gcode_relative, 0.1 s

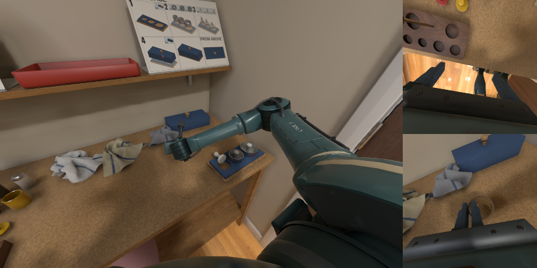R 577 -206 113, 79 -22 -57, -28 -96 -1, 8. L 388 319 258, 0 0 -100, 0 -100 0, 110. Base. Head -32 36. Camera 104 -46 520, 69 -43 -58, -52 -85 0

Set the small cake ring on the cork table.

T1 G91 G1 X-0.3 Y0.6 Z-5.1 A0.0 B0.0 C0.0 S6.0
